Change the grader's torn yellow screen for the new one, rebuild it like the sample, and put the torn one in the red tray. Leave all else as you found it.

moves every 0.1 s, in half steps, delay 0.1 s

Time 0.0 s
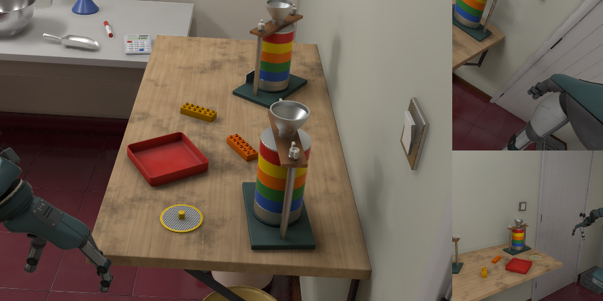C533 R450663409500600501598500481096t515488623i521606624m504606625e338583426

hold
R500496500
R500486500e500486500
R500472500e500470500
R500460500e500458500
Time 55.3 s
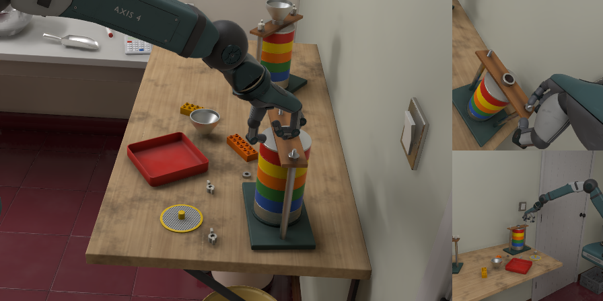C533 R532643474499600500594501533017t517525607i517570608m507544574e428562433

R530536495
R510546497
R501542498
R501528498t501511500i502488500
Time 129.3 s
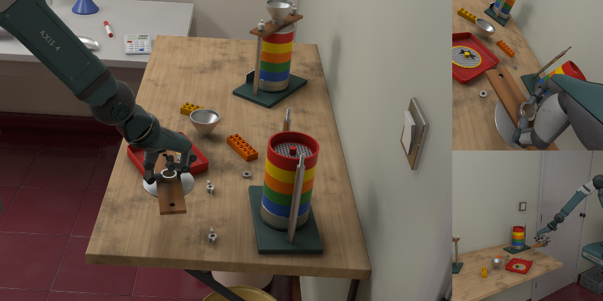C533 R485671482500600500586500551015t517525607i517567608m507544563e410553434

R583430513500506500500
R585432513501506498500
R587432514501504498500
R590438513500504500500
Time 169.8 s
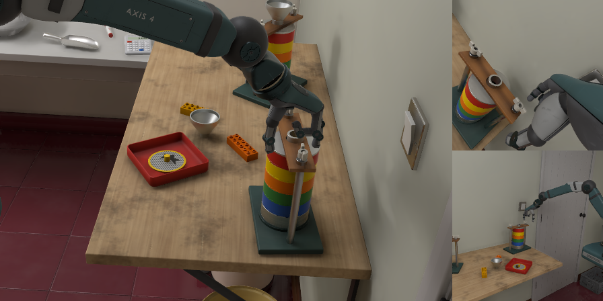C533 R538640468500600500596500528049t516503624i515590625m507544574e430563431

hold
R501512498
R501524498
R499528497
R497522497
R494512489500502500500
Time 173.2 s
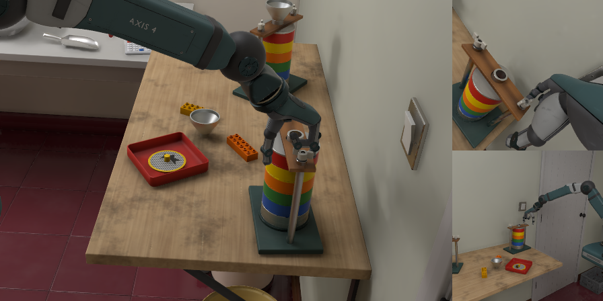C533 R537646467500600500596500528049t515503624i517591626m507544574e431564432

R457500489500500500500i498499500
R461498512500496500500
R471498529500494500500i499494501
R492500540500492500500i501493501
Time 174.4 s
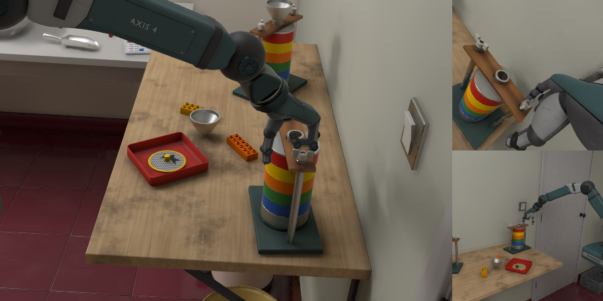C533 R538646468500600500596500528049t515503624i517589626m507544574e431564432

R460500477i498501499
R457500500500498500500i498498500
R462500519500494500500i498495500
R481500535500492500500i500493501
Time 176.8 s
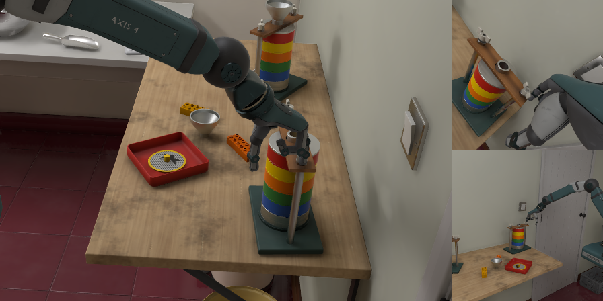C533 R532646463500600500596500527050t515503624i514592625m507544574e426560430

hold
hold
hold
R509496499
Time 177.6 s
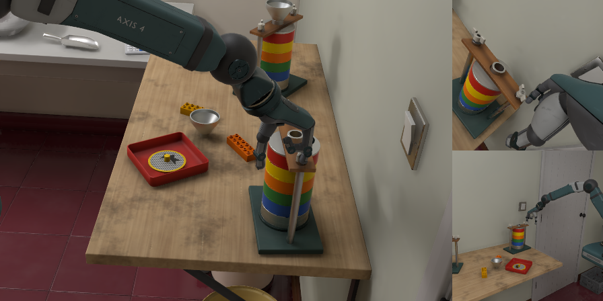C533 R535644463500600500596500527045t515503624i516582626m507544574e427561430

R501468555500492500500i499507499
R504488584500486500500
R505496604500484500500
R503500614500482500500i500501500
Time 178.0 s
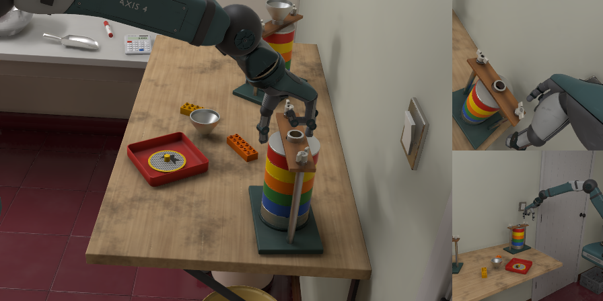C533 R536636473500600500595500532049t515503624i515589625m507544574e428562433

R502502616500482500500
R502504611500484500500
R500506600503486499500
R498514573503490499500
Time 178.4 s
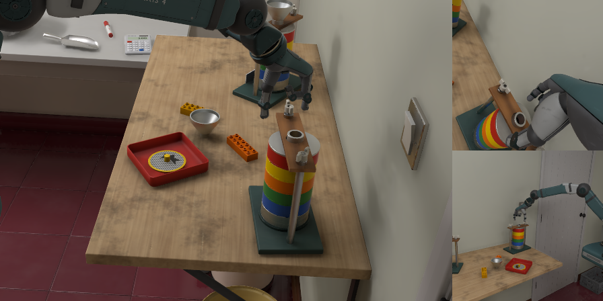C533 R537636496500600499590501544049t515503624i515590625m507544574e434570442

R499520545
R498514521500498500500
hold
hold
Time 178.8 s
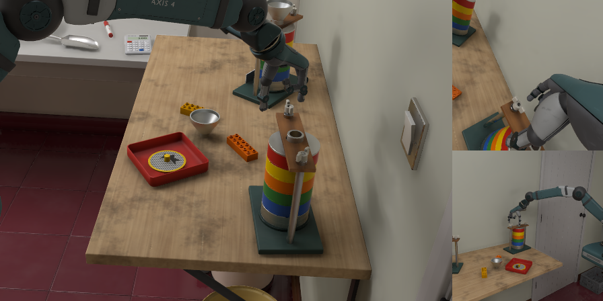C533 R537640507500600500588500548049t515503624i515590625m507544574e437574448

hold
R501514498
R501526498
R501528498
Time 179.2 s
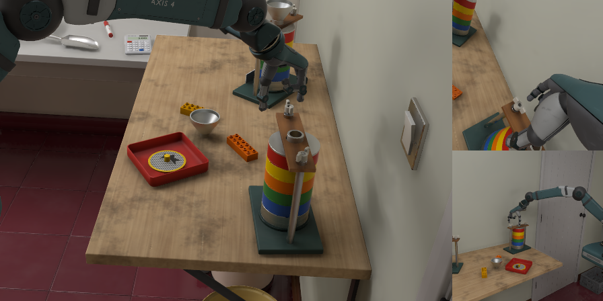C533 R537640507500600500588500548049t515503624i515590625m507544574e437574448

R500520496
R496512488
R491504481500502500500
R480500475
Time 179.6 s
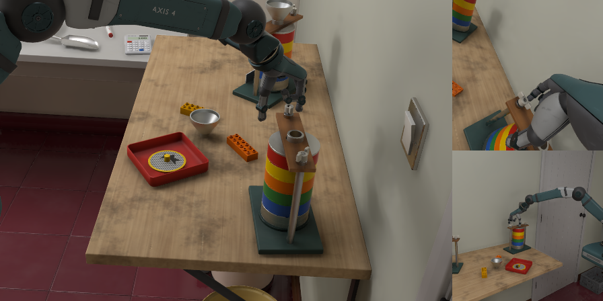C533 R537645506500600500588500548049t515503624i515590625m507544574e437575447

R469500474500502500500
R461500489500500500500
R461500506500496500500
R470500526500494500500i500495500
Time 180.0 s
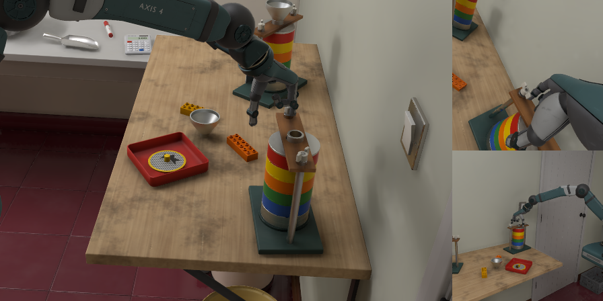C533 R531645502500600500588500547051t515503624i515594625m507544574e432569444

R483500541500492500500i501495501
R506500544i502496501
R527502539
R541502521
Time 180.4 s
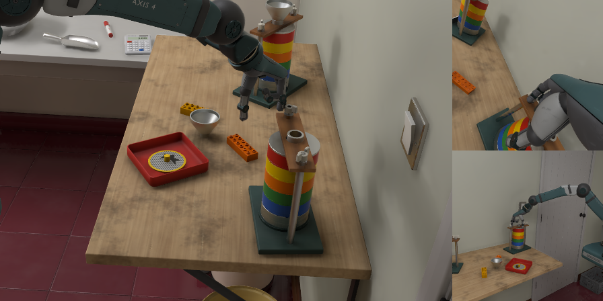C533 R528645508500600500586500551048t515503624i514587626m507544574e432569447

R543502500500502500500i501504500
R533500477500506500500i500505499
R520500463500508500500i499506499
R499500456
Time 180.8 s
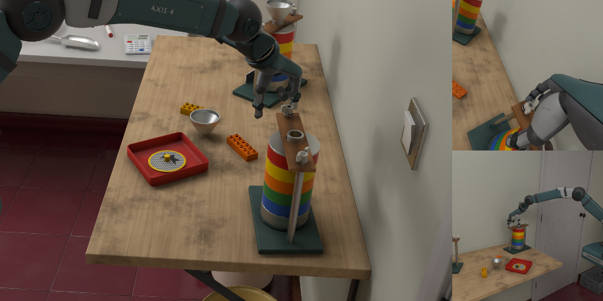C533 R535646509500600500587500549047t515503624i517586626m507544574e437575449

R479500457500504500500i498503499
R463498474i498500500
R457498493500498500500
R463500515500494500500i499495501
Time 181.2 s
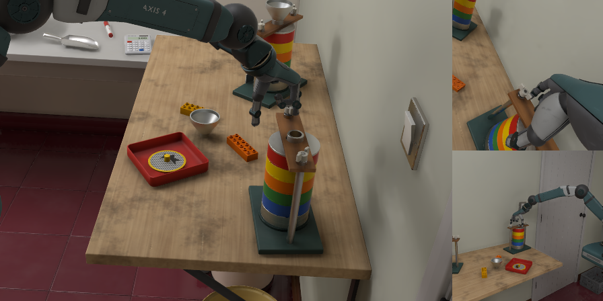C533 R532646502500600500588500547052t515503624i515596624m507544574e433570445

R474500532500492500500i500493501
R495500543i502493501
R513502547500494500500i503496501
R531502534500498500500
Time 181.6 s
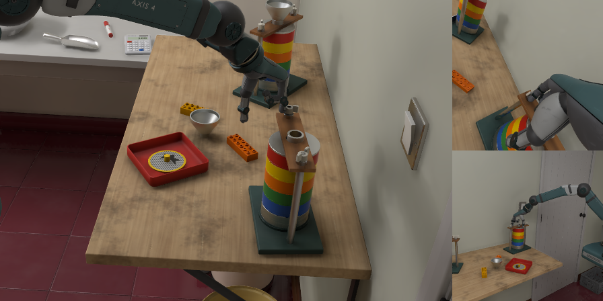C533 R528645506500600501587500550048t515503624i513588625m507544574e431569446

R542502513i503504500
R541502489500504500500i502505500
R530502469500506500500i501506499
R509500458500506500500i499506499
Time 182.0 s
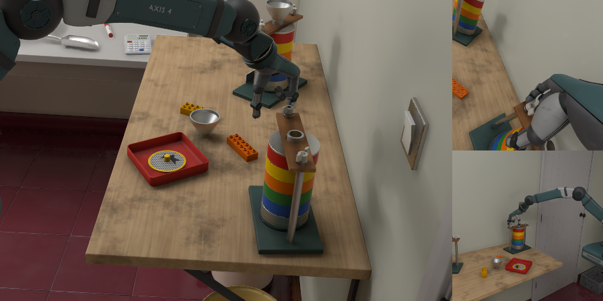C533 R535646510500600500587500550047t515503624i517585626m507544574e437575449

R490500457500506500500i499505499
R471498466i498502500
R458498481500500500500i498499500
R458500502500496500500i497496501
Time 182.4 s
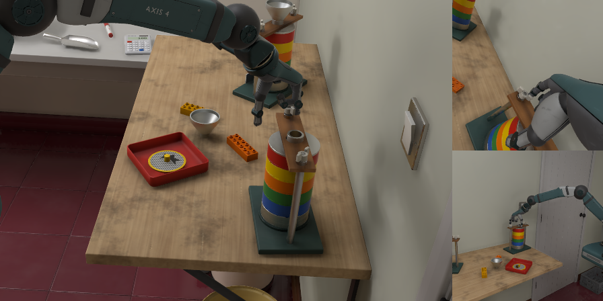C533 R534646503500600500588500547052t515503624i517596625m507544574e434571445

R465500522500494500500i498493501
R483500541499492502500i500492501
R502502548i503494501
R523502540500496500500
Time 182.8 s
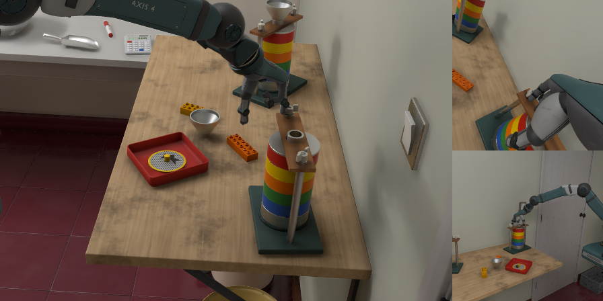C533 R528646505500600500587500549049t515503624i512590625m507544574e431568446

R537502526i503502500
R542502502500502500500i502504500
R539502479500506500500i501506500
R520500463500506500500i500506499
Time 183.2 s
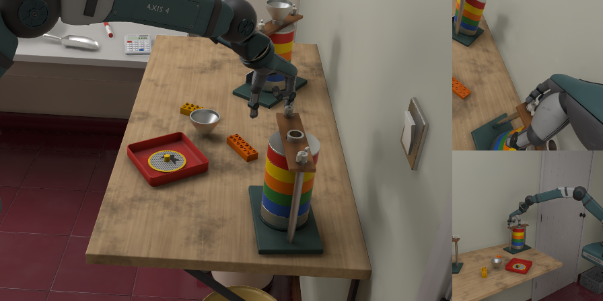C533 R534646511500600500586500550047t515503624i516585626m507544574e436575449

R501500455500506500500i499506499
R480500459i498504499
R464500472
R457498493500498500500i497498500
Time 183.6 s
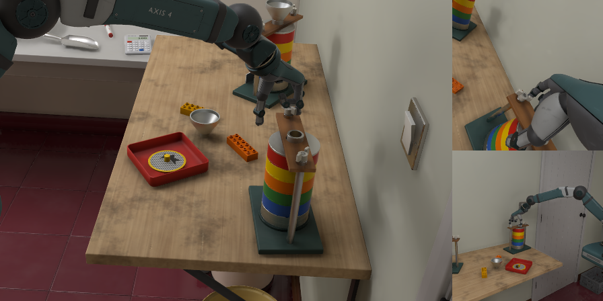C533 R535646503500600500588500547051t515503624i517594625m507544574e435572446

R460498514500494500500i498495501
R474500532500492500500i500493501
R491500544i502493501
R513502547500494500500i503496501
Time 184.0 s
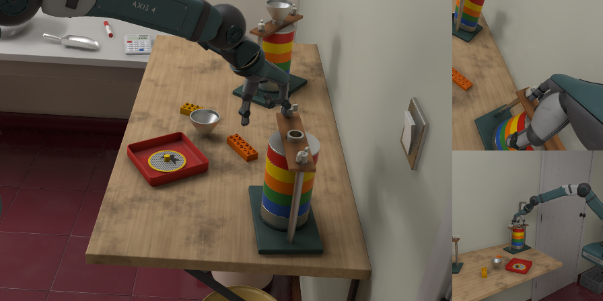C533 R528646504500600500587500549050t515503624i512592625m507544574e431568445

R531502536i503500501
R541502515500500500500i502504500
R542502491500504500500i501505500
R530502469500506500500i500506499
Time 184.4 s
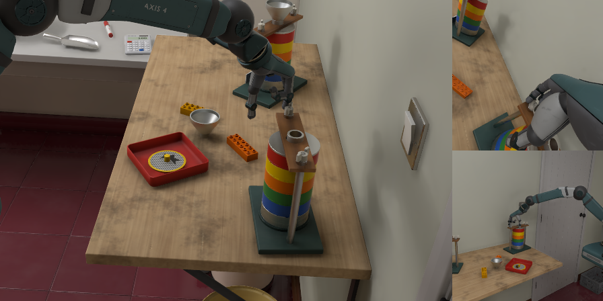C533 R533646511500600500586500551047t515503624i516585626m507544574e435574449

R511500457500508500500i500507499
R489500459i499505499
R472500467i498502500
R471498482500500500500
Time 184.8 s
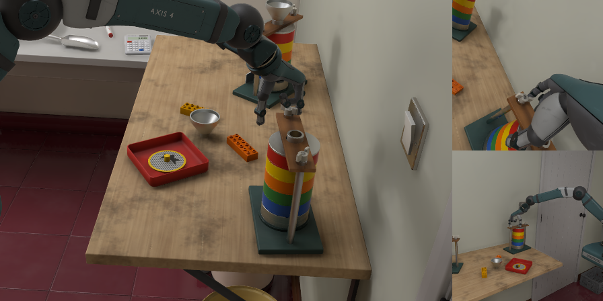C533 R535647504500600500588500547051t515503624i517594625m507544574e436573446

R477498493i498496501
R487500499i499493501
Ri499491501
Ri500489501
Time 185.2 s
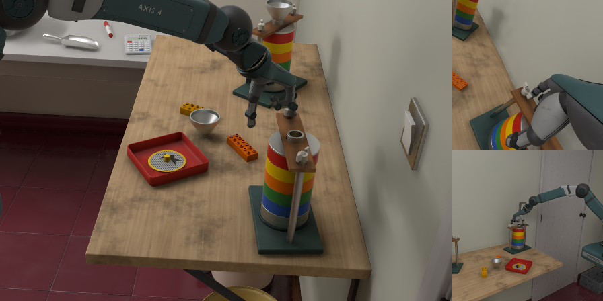C533 R531647502500600500588500547053t515503624i514598624m507544574e432569445

Ri501488501
Ri501488501
Ri501488501
hold
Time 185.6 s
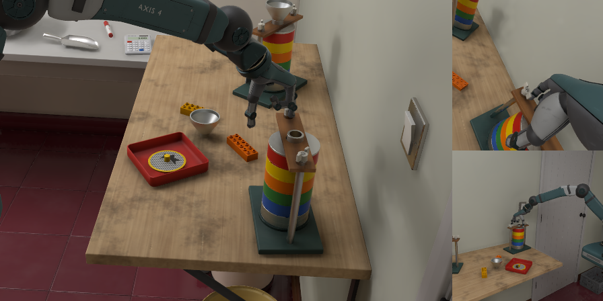C533 R531647502500600500588500547051t515503624i514594624m507544574e433569445

Ri502489501
hold
R494500500i502490501
Ri502490501
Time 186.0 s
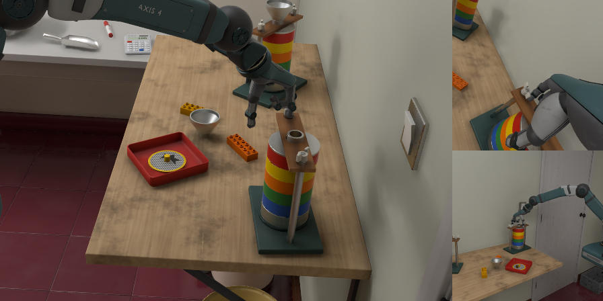C533 R531646502500600500588500547050t515503624i514591625m507544574e433569445

hold
hold
hold
R508498501
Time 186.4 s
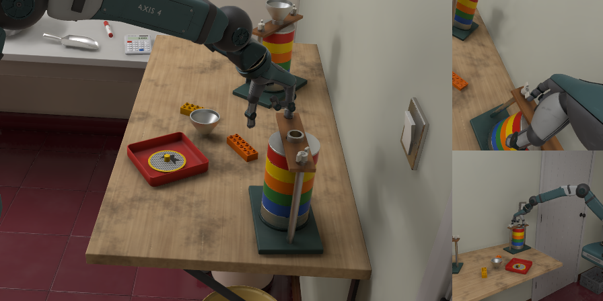C533 R531646502500600500588500547049t515503624i515590625m507544574e432569445

R521490502
R516470502500500500500
R504450506t500495500i500508500
R486452523500496500500t500491500i499517500
